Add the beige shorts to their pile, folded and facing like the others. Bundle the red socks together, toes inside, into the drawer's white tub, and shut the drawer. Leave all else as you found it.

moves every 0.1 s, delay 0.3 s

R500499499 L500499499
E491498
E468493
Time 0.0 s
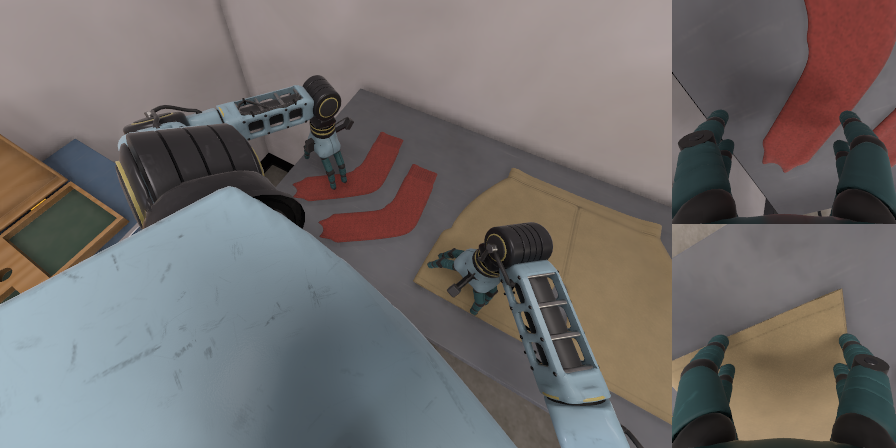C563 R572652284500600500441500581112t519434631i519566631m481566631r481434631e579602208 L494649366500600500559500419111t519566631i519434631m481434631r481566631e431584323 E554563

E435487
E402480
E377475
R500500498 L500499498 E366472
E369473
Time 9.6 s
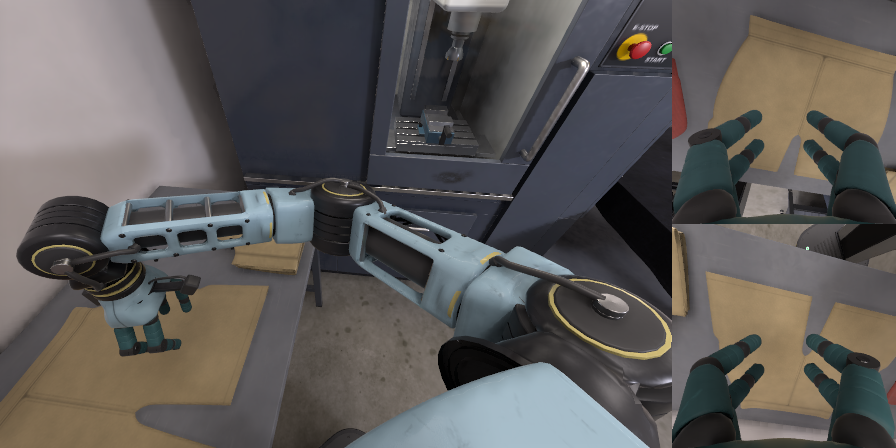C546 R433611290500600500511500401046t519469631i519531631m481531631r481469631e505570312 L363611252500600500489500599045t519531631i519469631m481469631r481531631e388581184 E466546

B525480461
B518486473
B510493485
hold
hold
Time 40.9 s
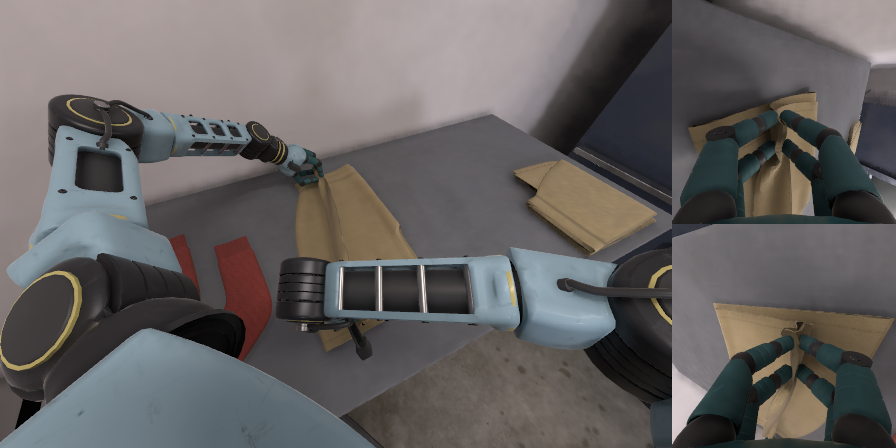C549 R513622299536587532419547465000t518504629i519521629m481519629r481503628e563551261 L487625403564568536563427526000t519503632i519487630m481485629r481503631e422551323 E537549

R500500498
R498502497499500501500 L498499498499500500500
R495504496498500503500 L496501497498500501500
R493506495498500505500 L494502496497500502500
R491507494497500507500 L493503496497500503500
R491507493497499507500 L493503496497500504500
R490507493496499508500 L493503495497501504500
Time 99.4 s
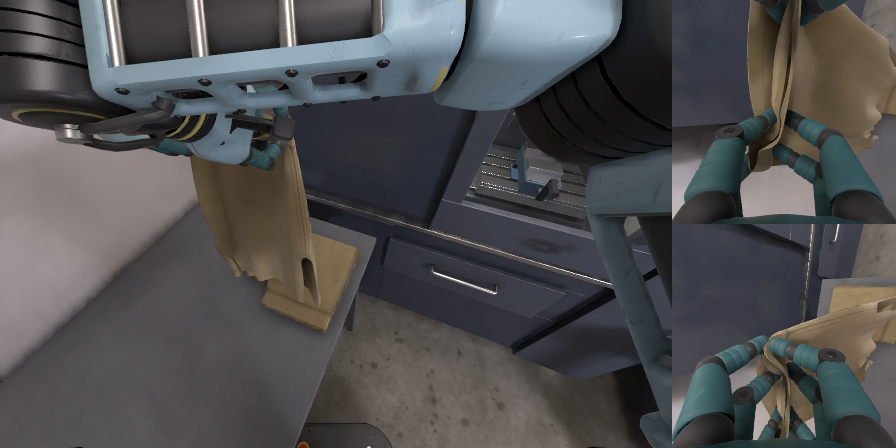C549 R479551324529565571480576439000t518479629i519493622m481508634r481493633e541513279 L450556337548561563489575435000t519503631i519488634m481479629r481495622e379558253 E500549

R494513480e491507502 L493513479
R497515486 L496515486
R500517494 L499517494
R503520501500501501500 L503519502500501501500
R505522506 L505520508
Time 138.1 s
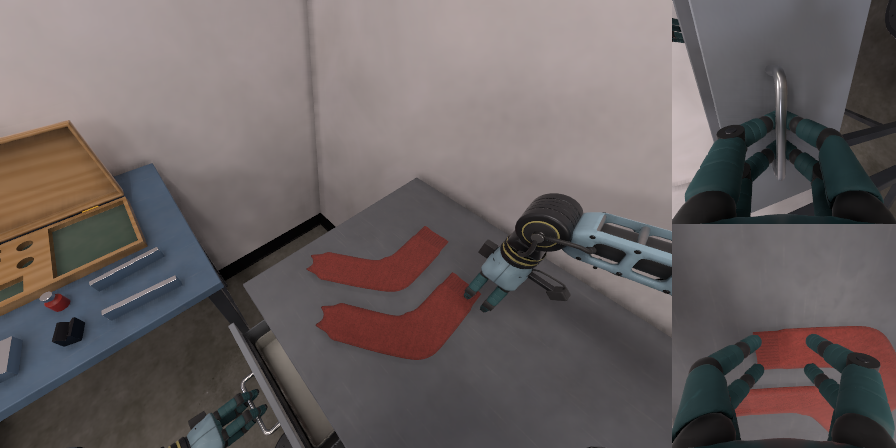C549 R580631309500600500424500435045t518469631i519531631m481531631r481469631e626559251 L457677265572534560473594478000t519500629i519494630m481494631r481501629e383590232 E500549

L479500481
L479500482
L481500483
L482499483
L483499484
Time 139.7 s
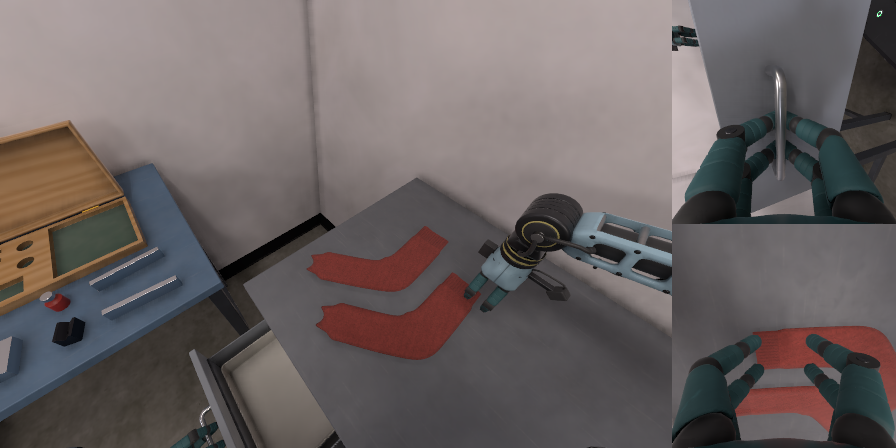C549 R580631309500600500424500435045t518469631i519531631m481531631r481469631e626559251 L439677250572534560473594478000t519500629i519493631m481494631r481500629e381586229 E500549

L485499486
L485500486
L484500485
L484500485
L484499486r500466471
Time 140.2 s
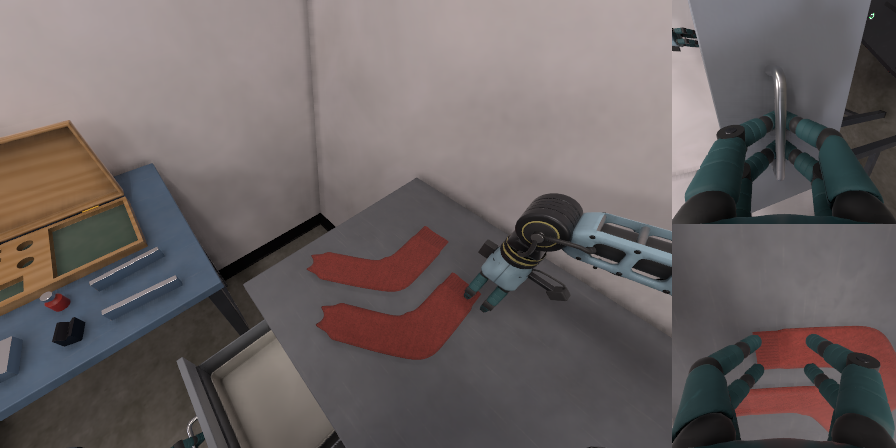C549 R580631309500600500424500435045t518469631i519531631m481531631r481469631e626559251 L434677246572534560473594478000t519500629i519493631m481494631r481500629e381585228 E500549

L486499486
L487499487
L488499488
L489499489
hold
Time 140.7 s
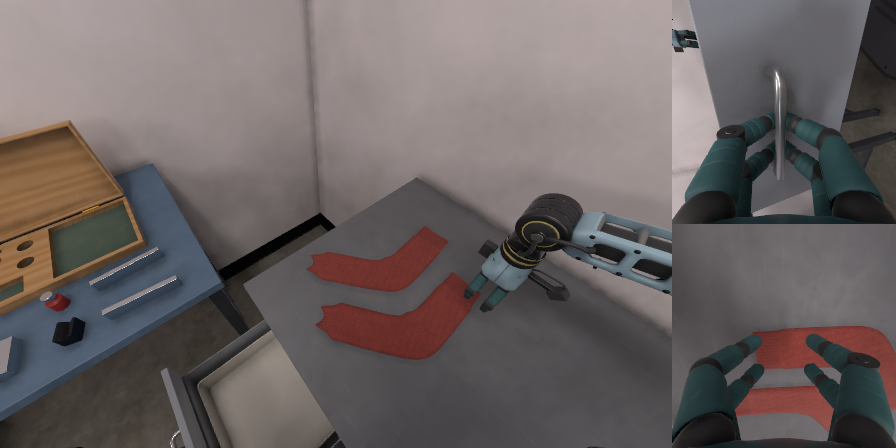C549 R580631309500600500424500435045t518469631i519531631m481531631r481469631e626559251 L428677241572534560473594478000t519499629i519493631m481493631r481500629e381585227 E500549

L496499495
hold
hold
hold
E502506
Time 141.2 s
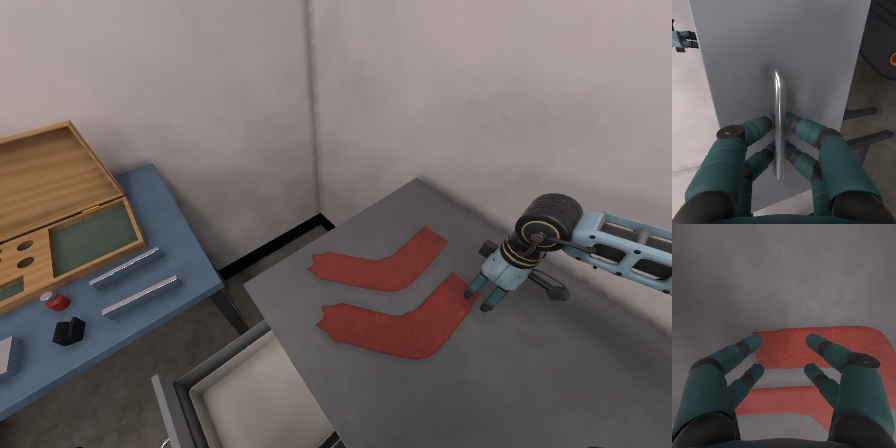C549 R580631309500600500424500435045t518469631i519531631m481531631r481469631e626559251 L424678238572534560473594478000t519499629i519493631m481493631r481500629e381585226 E500549

E507523
E512539
E512540
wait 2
Lt500477483i500538469r500467471
Lt500478483i500537469m500536469r500468471
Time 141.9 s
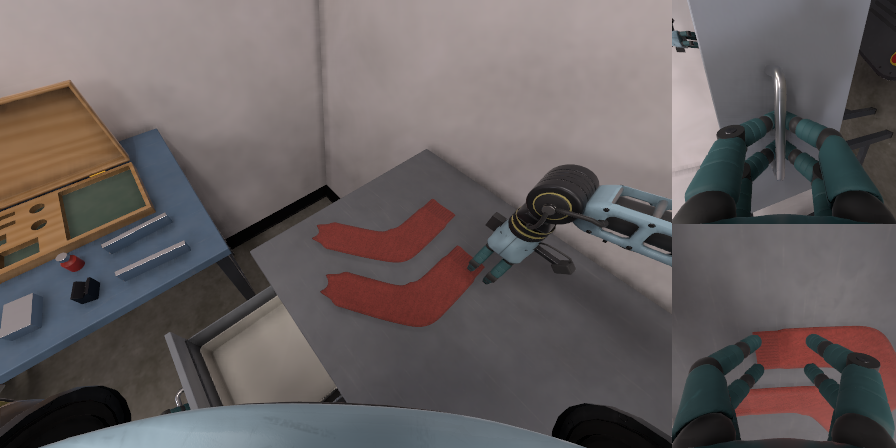C556 R583628308500600500421500438045t518469631i519531631m481531631r481469631e627556248 L425675242574534557473594479000t519499629i519493631m481493631r481500629e381583232 E502556

hold
Lt500479483i500536469m500535469r500469471
Lt500480484i500536469r500470472
Lt500493494i500521486m500520486r500486488
Lt500508502i500498500m500498500r500507501
Lt500521503i500485501m500484501r500521503
Lt500529503i500472502m500471502r500532503
Lt500527501i500475501m500475501r500529502
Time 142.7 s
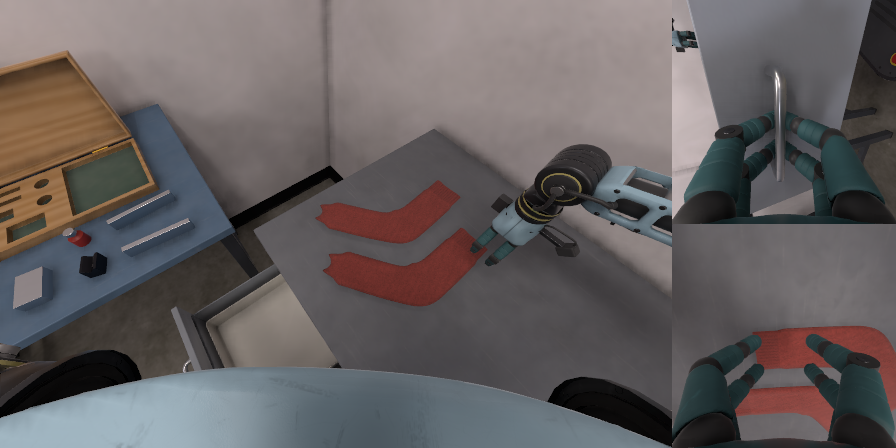C559 R585627307500600500421500439045t518469631i519531631m481531631r481469631e628555247 L425674244575534556472594480000t519501628i519492631m481492631r481501628e381582234 E503558

Lt500516500i500485500m500485500r500518500
Lt500506500i500495499m500495499r500507500
Lm500500499
Lt500499500i500501499r500499500
Lt500498500m500501500
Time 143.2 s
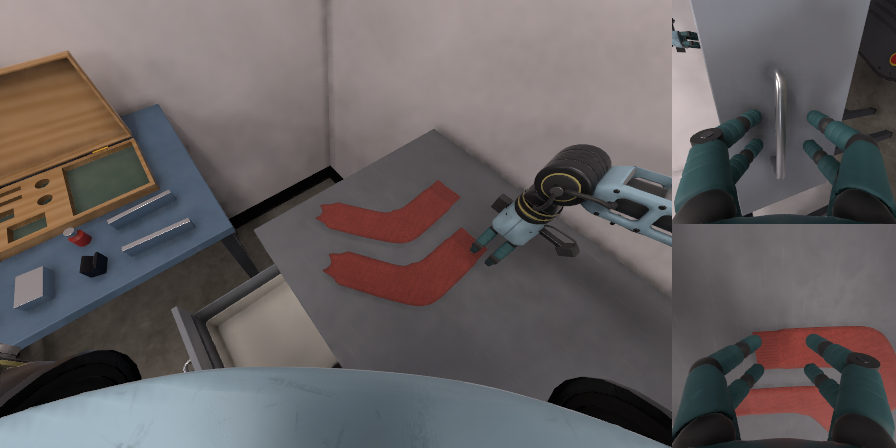C559 R585627308500600500421500439045t518469631i519531631m481531631r481469631e628555247 L425673244575534556472594480050t519533631i519467632m481467632r481532631e381581234 E503558

Li500501500m500501500
Li500501500m500501500r500499500
Lt500499500m500501500r500499500
Li500501500m500501500
Lm500501500r500499500
Lt500499500i500501500m500502500r500498500
Li500501500
Lm500501500
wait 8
L496499496
L488496491
L482493486
L480489484
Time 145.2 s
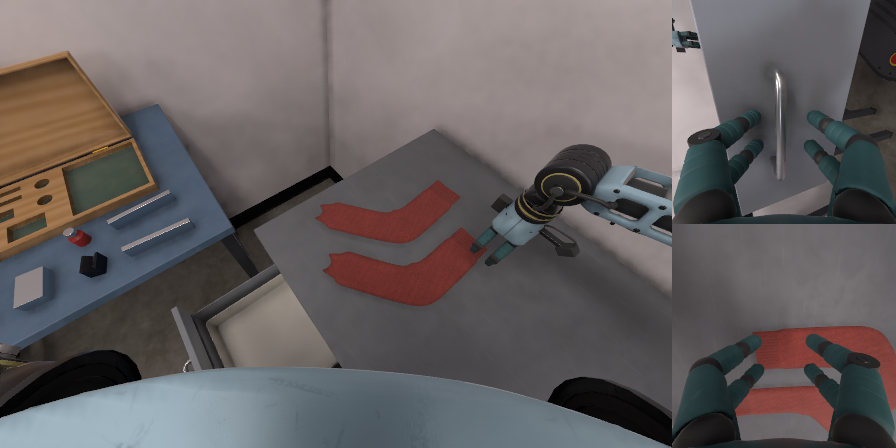C559 R585627308500600500421500439045t518469631i519531631m481531631r481469631e628555247 L425673244575534556472594480047t519532631i519468631m481469631r481531631e381581234 E503558

L484485486501500499500
L491479490502500498500
L498472493502500496500
L501465495503500496500
L502460496504500495500
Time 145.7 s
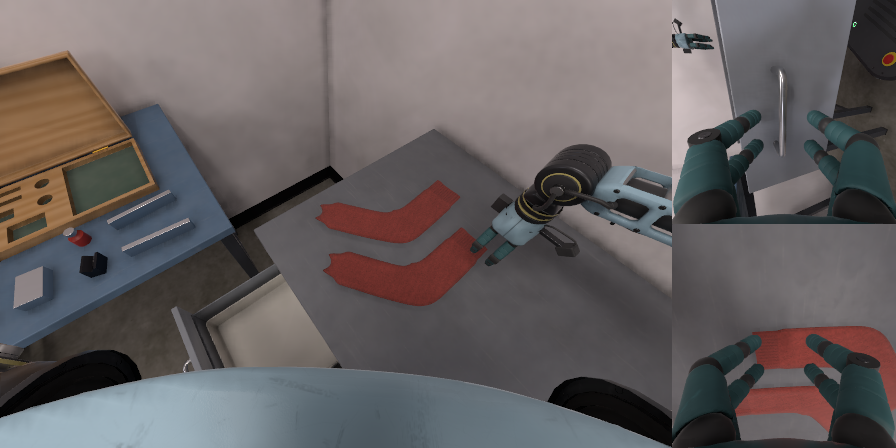C559 R585627308500600500421500439045t518469631i519531631m481531631r481469631e628555247 L418669238575534556473594480047t519531631i519468631m481469631r481531631e380579233 E503558

L502458497504500495500
L504459499504500494500
L506463501504500494500
L511467502505501494500
L517471505505501494500
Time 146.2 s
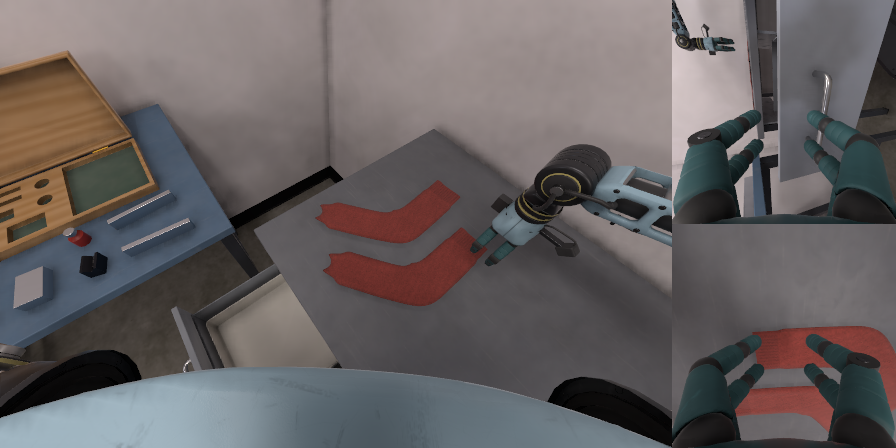C559 R585627308500600500421500439045t518469631i519531631m481531631r481469631e628555247 L418651237577526558479597484047t519531631i519468631m481469631r481531631e376566234 E503558

L522474507505501494500
L525477509504500494500
L526480509504500495500
L526483509503500496500
L521487507503500496500
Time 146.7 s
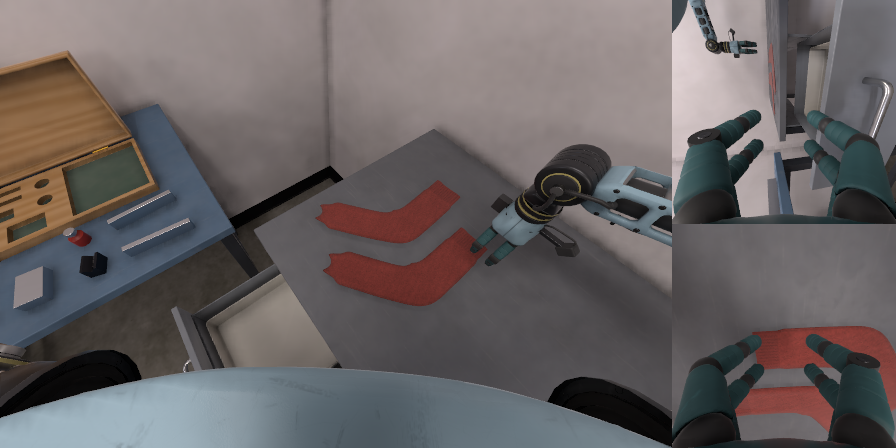C559 R585627308500600500421500439045t518469631i519531631m481531631r481469631e628555247 L425639239579517559486599490047t519531631i519468631m481469631r481531631e375560235 E503558

L513492504
hold
hold
hold
L510499507
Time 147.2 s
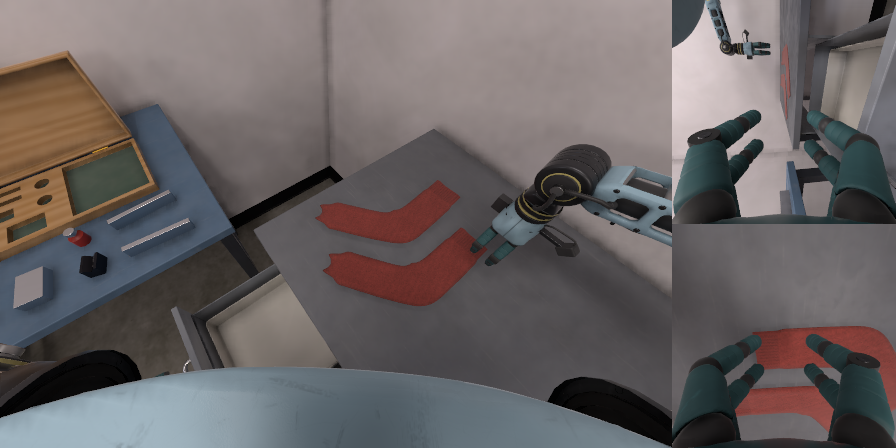C559 R584627308500600500421500439045t518469631i519531631m481531631r481469631e627555247 L434633242580510560492599494047t519531631i519468631m481469631r481531631e375557236 E503558

L520498514501500499500
L528498520
L530497522502500498500
L532497523
L533497525502500498500
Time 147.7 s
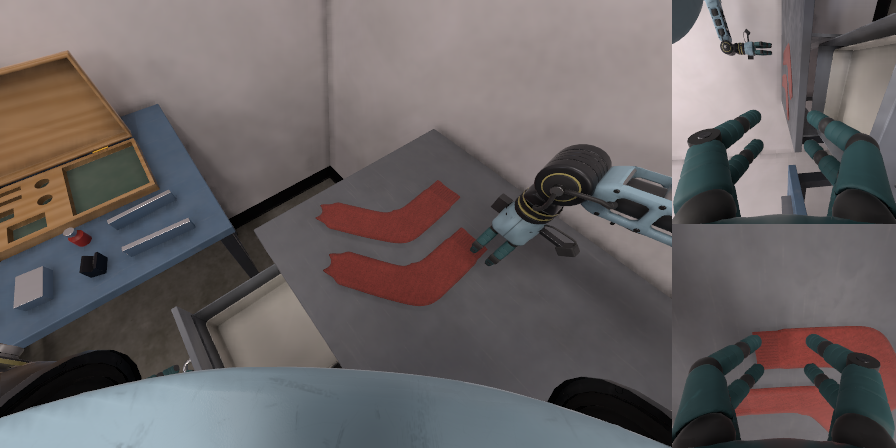C559 R585627308500600500421500439045t518469631i519531631m481531631r481469631e628555247 L439632246580509560493600495047t519531631i519468631m481469631r481531631e375558236 E503558

L535497526502500498500
L536496527502500498500
L538496528
L540497531501501500500
L543496533501501502500
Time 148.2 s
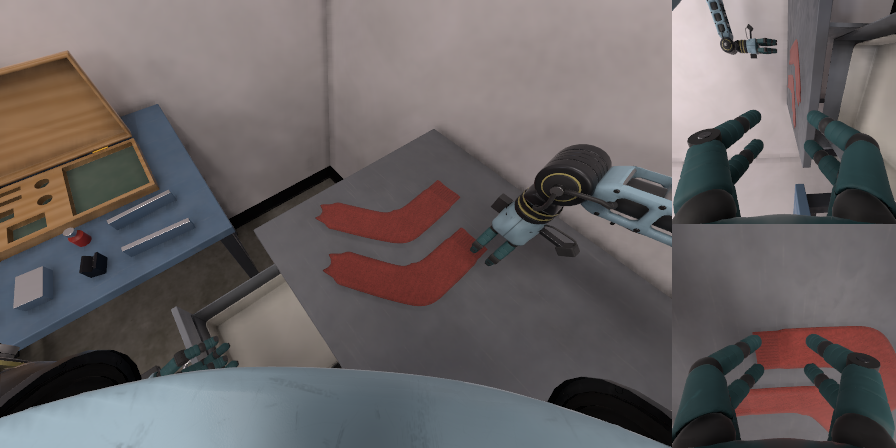C559 R585627308500600500421500439045t518469631i519531631m481531631r481469631e628555247 L454631258580504560496600498047t519531631i519468631m481469631r481531631e375562237 E503558

L546496535
L548495537502500503500
L548496538502500503500
L546496537502500504500
L543496535501500504500
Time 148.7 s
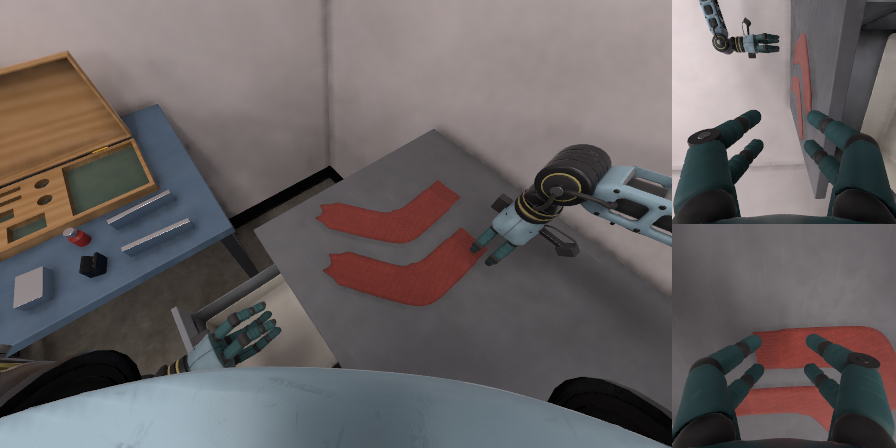C559 R584627307500600500421500439045t518469631i519531631m481531631r481469631e627555247 L472630272580504560495600500047t519531631i519468631m481469631r481531631e377569239 E503558

L537497531501501505500
L530498528500501507500e512521513
L523500526498502513500
L520500524497502517500
L518498521496504520500
